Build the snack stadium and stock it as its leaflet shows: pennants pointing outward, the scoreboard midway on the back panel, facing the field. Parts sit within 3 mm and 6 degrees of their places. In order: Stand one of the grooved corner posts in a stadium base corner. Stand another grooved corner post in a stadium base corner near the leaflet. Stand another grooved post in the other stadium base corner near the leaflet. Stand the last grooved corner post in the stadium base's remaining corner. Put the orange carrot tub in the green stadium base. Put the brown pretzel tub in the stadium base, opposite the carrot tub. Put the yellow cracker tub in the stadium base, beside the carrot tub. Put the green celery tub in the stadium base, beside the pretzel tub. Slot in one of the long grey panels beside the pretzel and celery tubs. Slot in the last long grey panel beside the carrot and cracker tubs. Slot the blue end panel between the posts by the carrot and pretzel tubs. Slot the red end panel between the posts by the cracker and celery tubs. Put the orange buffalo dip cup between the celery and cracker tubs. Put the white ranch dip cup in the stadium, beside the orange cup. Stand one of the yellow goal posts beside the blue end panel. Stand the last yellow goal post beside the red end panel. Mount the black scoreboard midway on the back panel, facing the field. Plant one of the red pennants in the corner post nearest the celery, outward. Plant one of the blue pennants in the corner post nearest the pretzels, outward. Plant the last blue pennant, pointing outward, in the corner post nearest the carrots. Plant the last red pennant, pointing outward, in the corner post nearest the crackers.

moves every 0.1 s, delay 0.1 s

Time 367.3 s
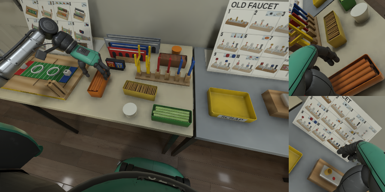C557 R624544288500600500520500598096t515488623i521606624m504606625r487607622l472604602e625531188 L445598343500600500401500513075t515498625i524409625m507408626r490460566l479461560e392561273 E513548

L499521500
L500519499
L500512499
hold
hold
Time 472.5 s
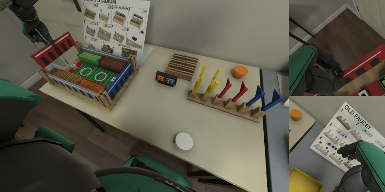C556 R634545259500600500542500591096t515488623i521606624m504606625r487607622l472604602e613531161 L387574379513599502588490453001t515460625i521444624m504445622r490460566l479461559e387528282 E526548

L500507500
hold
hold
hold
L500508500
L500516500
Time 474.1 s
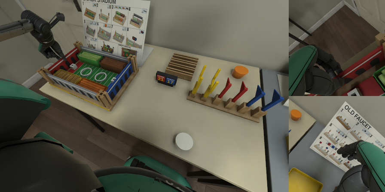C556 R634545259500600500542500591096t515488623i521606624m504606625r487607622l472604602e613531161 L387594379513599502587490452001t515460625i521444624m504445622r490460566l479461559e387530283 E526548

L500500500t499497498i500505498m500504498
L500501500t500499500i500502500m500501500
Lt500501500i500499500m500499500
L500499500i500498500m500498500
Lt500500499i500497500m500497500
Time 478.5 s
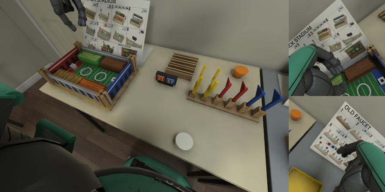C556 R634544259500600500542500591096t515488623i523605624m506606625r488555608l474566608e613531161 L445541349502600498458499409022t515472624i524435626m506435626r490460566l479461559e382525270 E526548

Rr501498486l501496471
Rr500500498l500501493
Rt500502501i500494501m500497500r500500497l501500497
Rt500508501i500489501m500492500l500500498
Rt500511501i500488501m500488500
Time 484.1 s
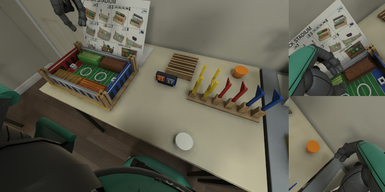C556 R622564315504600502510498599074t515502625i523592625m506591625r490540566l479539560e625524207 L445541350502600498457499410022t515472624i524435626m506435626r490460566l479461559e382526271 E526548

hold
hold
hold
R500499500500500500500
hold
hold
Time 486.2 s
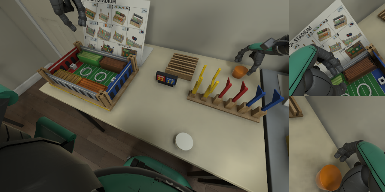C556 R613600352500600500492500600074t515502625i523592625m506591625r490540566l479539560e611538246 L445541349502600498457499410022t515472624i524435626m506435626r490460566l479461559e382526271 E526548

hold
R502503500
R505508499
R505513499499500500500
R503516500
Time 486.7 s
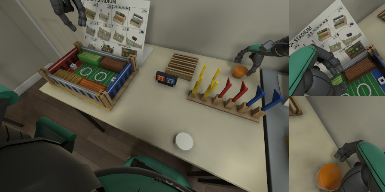C556 R614602351500600500492500600074t515502625i523592625m506591625r490540566l479539560e610539246 L445541349502600498457499410022t515472624i524435626m506435626r490460566l479461559e382526271 E526548

R500518500
R500518500
R500512500
hold
hold
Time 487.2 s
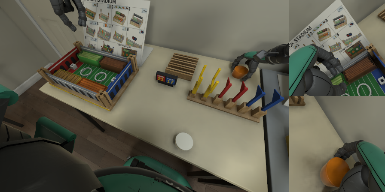C556 R614610352500600499492501600074t515502625i523592625m506591625r490540566l479539560e609543247 L445541349502600498457499410022t515472624i524435626m506435626r490460566l479461559e382526271 E526548

hold
Rt500504500i500494500m500495500
hold
Rt500504500i500494500m500495500
Rt500504500i500494500m500495500
Rt500504500i500495500m500495500
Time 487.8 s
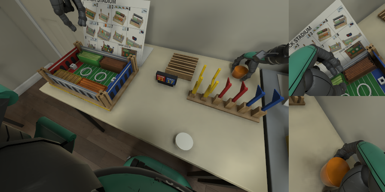C556 R614610352501600499492501600063t515507625i523584625m506585625r490540566l479539560e609543247 L445541349502600498457499410022t515472624i524435626m506435626r490460566l479461559e382526271 E526548

Rt500504500i500495500m500495500
Rt500504500i500495500m500495500
Rt500504500i500495500m500495500
Rt500504500i500495500m500495500
Rt500504500i500495500m500495500
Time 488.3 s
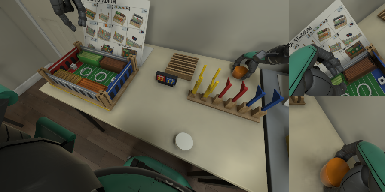C556 R614610352501600499492501600050t515513625i523577625m506578625r490540566l479539560e609543247 L445541349502600498457499410022t515472624i524435626m506435626r490460566l479461559e382526271 E526548

Rt500504500i500495500m500495500
Rt500499500i500501500m500495500
Rt500501500i500499500m500499500
Rt500508499i500497499m500498499r500500499l500500499
Rt500514498i500494499m500496498r500500497l500500497
Rt501516498i500493499m500494498l501500497
R500492500i499493499r500500497
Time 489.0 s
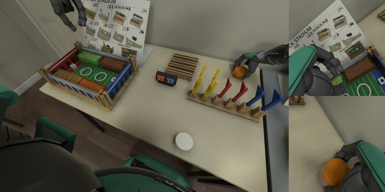C556 R614610351501600499492501600045t515515624i524575625m506574625r490540564l479539557e609543247 L445541349502600498457499410022t515472624i524435626m506435626r490460566l479461559e382526271 E526548

R500480499t501515498i499491499m500492498r500500497l501501497
R500468500e505482496
R500461500r500500497
R500458500i499492499r500500497l500500498
R500458499
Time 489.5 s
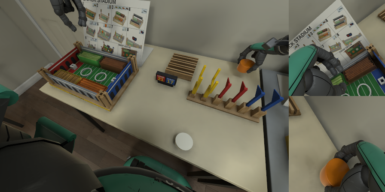C556 R614595352501600499492501600044t515515624i524574625m507574625r490540560l479540554e611535245 L445541349502600498457499410022t515472624i524435626m506435626r490460566l479461559e382526271 E526548

R500458499r500501497l500500498
R499458499
R500458500e500480498
R500458500500500499500r499501499l500501499
R500459500
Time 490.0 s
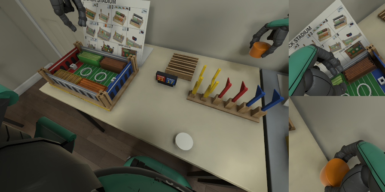C556 R614574351501600500492500600044t515515624i524574626m507574625r490541557l479540552e612526244 L445541349502600498457499410022t515472624i524435626m506435626r490460566l479461559e382526271 E526548

R500459499
R500458499t502515498r500501499l500501499
R500458500
R499458500
R500458500e491479505
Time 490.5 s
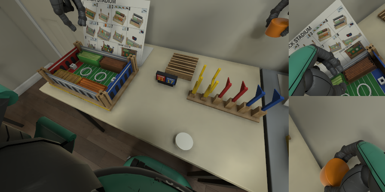C556 R614555351501600500492500600044t516515624i524574626m507574625r490542556l478542551e611520245 L445541349502600498457499410022t515472624i524435626m506435626r490460566l479461559e382526271 E526548

R500461499
R500465499
R499476499
R499488500
L500500500
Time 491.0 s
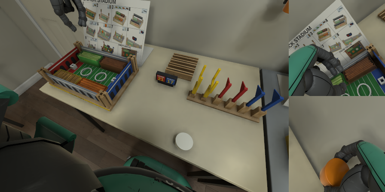C556 R614539351501600500492501600044t516515624i524574626m507574625r490542556l478542551e606512248 L445541349502600498457499410022t515472624i524435626m506435626r490460566l479461559e383526271 E526548

hold
hold
R500499500 B500501500
B500505500
B499510500
B499516500
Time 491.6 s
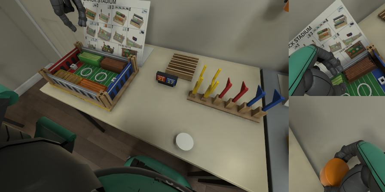C556 R614539351501600500492500600044t516515624i524574626m507574625r490542556l478542551e605512248 L445541349501600498457499410022t515472624i524435626m506435626r490460566l479461559e382526271 E526548

B499522500
B499528500
B498533500
B498537500
Rt500515498r500501500 B498542500
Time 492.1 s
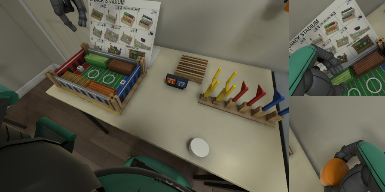C556 R614539351501600500492500600044t516515624i524574626m507574625r490542556l478542551e606512248 L445541349501600498457499410022t515472624i524435626m506435626r490460566l479461559e382526271 E526548

B498546501
B497550501
B497553500
B497557500
B497560500
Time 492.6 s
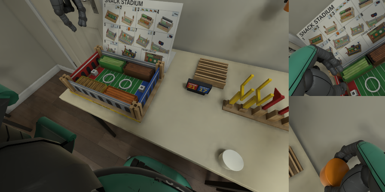C556 R614539351501600500492500600044t516515624i524574626m507574625r490543556l478542551e606512248 L445541349502600498457499410022t515472624i524435626m506435626r490460566l479461559e382526271 E526548

B496562500
B496563500
B497564501
B497564501
B497564500
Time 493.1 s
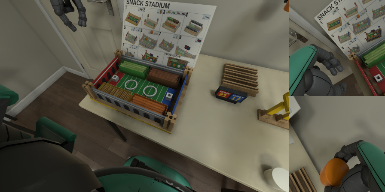C556 R614539351501600500492500600044t516515624i524574626m507574625r490543556l478542551e609512247 L445541349502600498457499410022t515472624i524435626m506435626r490460566l479461559e386526270 E526548

B496564500
B496564500
B496562500
B497560500
B497557501
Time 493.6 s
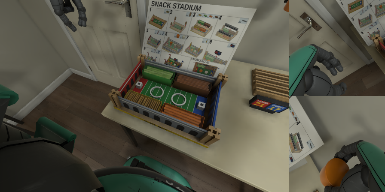C556 R614538351501600500492501600044t516515624i524574626m507574625r490543556l478542551e607512248 L445542349502600498457499410022t515472624i524435626m506435626r490460566l479461559e383526271 E526548

B497554501
B498550500
B498547500
B498542500
B497538500
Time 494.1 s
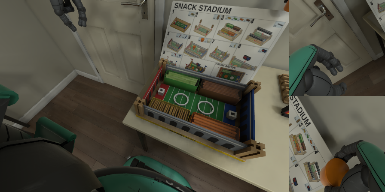C556 R614539351501600499492501600044t516515624i524574626m507574625r490543556l478542551e606512248 L445542349502600498457499410022t515472624i524435626m506435626r490460566l479461559e383526270 E526548

B498533500
B498528500
B499522500
B499517500
B500511500
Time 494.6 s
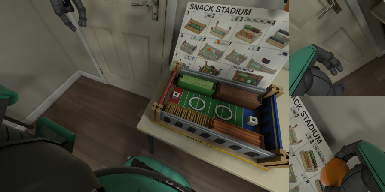C556 R614539351501600499492501600044t516515624i524574626m507574625r490543556l478542551e607512248 L445542349502600498457499410022t515472624i524435626m506435626r490460566l479461559e383526270 E526548

hold
hold
hold
R495495495500499500500
R486493491500497500500
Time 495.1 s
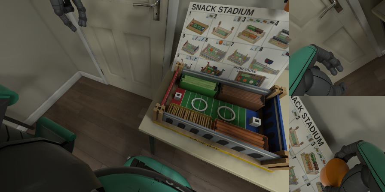C556 R614538351501600499492501600044t515515624i524574626m507574625r490543556l478542551e606512248 L445541349502600498457499410022t515472624i524435626m506435626r490460566l479461559e382526271 E526548

R475504483500494500500
R469521476500492500500
R466532473500491500500
R466533473500491501500e518511474
R464533473499491501500
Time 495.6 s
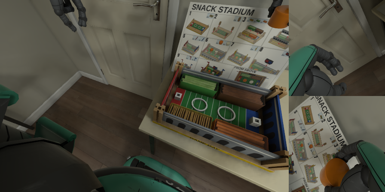C556 R598548340502600501479500598044t515515624i524574626m507574625r490543556l478542551e615516236 L445541349502600498457499410022t515472624i524435626m506435626r490460566l479461559e382526271 E526548

R463533473499491501500
R463532474499491500500
R464533473500491500500
R464533473500491501500t501515498i499491498m500494499
R464533473499491501500e505509489
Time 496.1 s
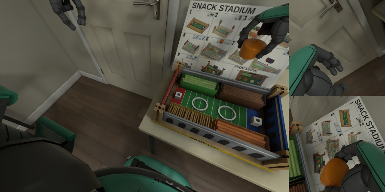C556 R580564326502600501464500593044t515515624i524574626m507574625r490543556l478542551e621521227 L445541349502600498457499410022t515472624i524435626m506435626r490460566l479461559e382526271 E526548

R464533474499491501500e503508493
R464532474500491500500e503507493
R464534473500491500500
R465532474500491500500
R468534476499492501500
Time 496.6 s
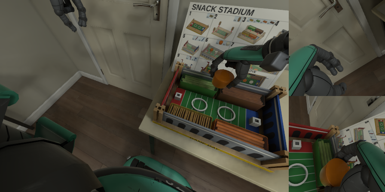C556 R563580315502600501451500587044t515514624i524574625m507574625r490543556l478542551e622525225 L445542349502600498457499410022t515472624i524435626m506435626r490460566l479461559e382526271 E526548

R473536480499493501500
R483533487500495500500
R492527494
R498515499
R499506500
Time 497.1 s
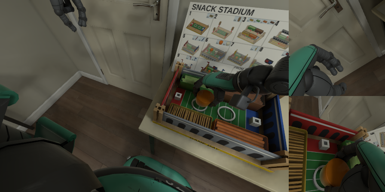C556 R554597308502600500443501582044t515514624i524574625m507574625r490543556l478542551e622533226 L445542349502600498457499410022t515472624i524435626m506435626r490460566l479461559e382526271 E526548

R500500500
hold
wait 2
R501504502500500501500
R502508504500500502500e499501502
R502510504
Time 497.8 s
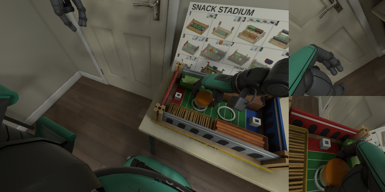C556 R554597308501600500443500582044t515514624i524574625m507574625r490543556l478542551e622533226 L445542349502600498457499410022t515472624i524435626m506435626r490460566l479461559e382526271 E526548

R501507503500501501500
R500507501
R500507500t502516498
R500508500
R500508500
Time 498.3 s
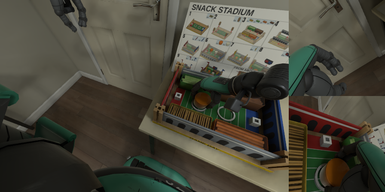C556 R554602309499600500444500583044t516515624i524574625m507574625r490543556l478542551e621535227 L445542350502600498457499410022t515472624i524435626m506435626r490460566l479461559e382526271 E526548

hold
hold
hold
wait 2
E492500
E470500
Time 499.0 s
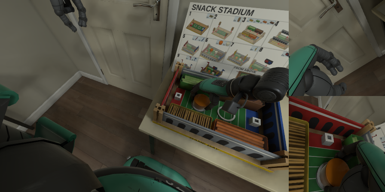C556 R554604309499600500444500583044t516514624i524574625m507574625r490543556l478542551e621536227 L445542349502600498457499410022t515472624i524435626m506435626r490460566l479461559e382526271 E526548

E437500
E403500
E376500
E363500
E366500
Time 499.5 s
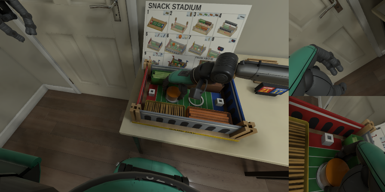C557 R519604323499600500416500555044t516514624i524574625m507574625r490543556l478542551e612535273 L403541318502600499496499400022t515472624i524435626m506435626r490460566l479461559e375526221 E503548

E385500
E417500
hold
hold
hold
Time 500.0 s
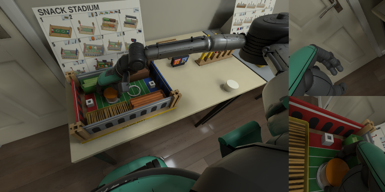C556 R472604319500600500400500509044t516514624i524574625m507574625r490543556l478542551e578535319 L372541260503600500543499410022t515472624i524435626m506435626r490460566l479461559e394526161 E475548

hold
hold
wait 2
R500501500t500509499i499495499m500496499
Rt500501500i500499500m500499500
Rt500499500i500501500m500501500
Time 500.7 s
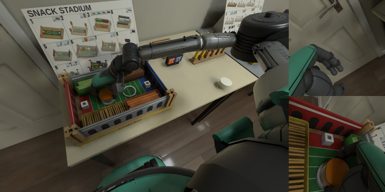C556 R471604318500600500400500507046t516513624i524574625m507574626r490543556l478542551e577535320 L372541258503600500544499410022t515472624i524435626m506435626r490460566l479461559e395526160 E474548

R501499500t500499500i500502500m500502500
Rt500498500i500502500m500503500
R500496500t500498500i500503500m500503500
R500486500t500493500i500509500m500510500r500499502l500499501
R500474500t500489500i500514500m500514500r500500504l501498505
R501462500t499491500i500512500m500513500r500499504l500498504
R501455500t499496500r500498506l501498504e504480499
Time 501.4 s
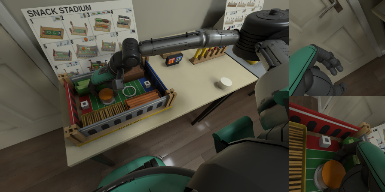C556 R471599318500600500400500508063t516506625i524584626m507585626r490542558l478541552e578533319 L372541258503600500544499410022t515472624i524435626m506435626r490460566l479461559e395526160 E474548

R506453500r500498505l500499505
R513456502500501499500r500499504
R529469506500503499500
R545485509500504500500r500500502
R555498511499505500500
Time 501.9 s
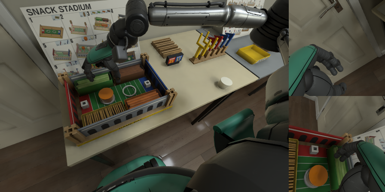C556 R480576320500600500401500510074t515502625i524591626m507592626r490541565l478539559e591526314 L372541258503600500544499410022t515472624i524435626m506435626r490460566l479461559e395526160 E474548

R558505512499506499500
R558508512500506499500
R558509512500506499500
R558509512500506499500
R558509512500506499500
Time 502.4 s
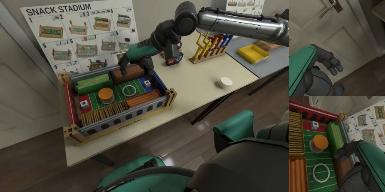C556 R509579325500600500402500520074t515502625i524591626m507592626r490541566l478539559e614530293 L372541258503600500544499410022t515472624i524435626m506435626r490460566l479461559e395526160 E474548

R558509512500506499500
R558508512500506499500
R558508512500506499500e518506455
R558508512500506499500e514508458
R557508512500506499500
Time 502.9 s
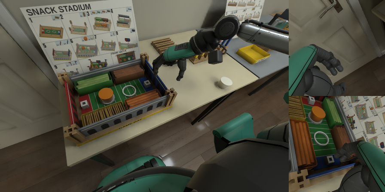C556 R535582330500600500404500530074t515502625i524591626m507592626r490541566l478539559e624531273 L372540258503600500544499410022t515472624i524435626m506435626r490460566l479461559e395526160 E474548

R557507512500506500500
R558509511500506499500
R558508512500506499500e503506474
R557508512500506499500
R557508513500506499500
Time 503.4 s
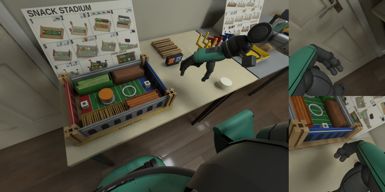C556 R568588337500600500409500541074t515502625i524591626m507592626r490541566l478539559e627535254 L372541258503600500544499410022t515472624i524435626m506435626r490460566l479461559e395526160 E474548

R558508512500506499500
R558507512500506499500e500504493
R558507512500506499500e500504496
R557508512500506499500e500503501
R556510512500506499500e500503505 Le500501500
